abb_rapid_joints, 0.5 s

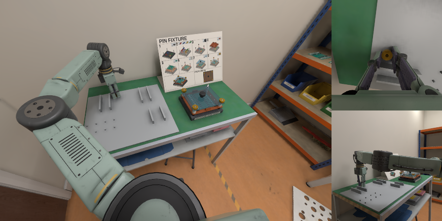R joints -48 99 91 65 82 93 52, 843 170 26, 0 0 -100, -94 -35 0, 26. Torso joints 556. Base. Camera 233 -15 504, 66 -13 -74, -19 -98 0
MoveAbsJ [-48.2,98.5,90.5,65.3,82.2,93.2,52.4], vmax, fine, tool0;
g_MoveTo 25.6;
Set_torso [556.2];
Set_base [0.0,0.0,0.0];

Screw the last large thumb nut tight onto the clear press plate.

MoveAbsJ [-48.1,99.4,90.0,65.1,81.6,94.0,52.1], vmax, fine, tool0;
g_MoveTo 0.3;
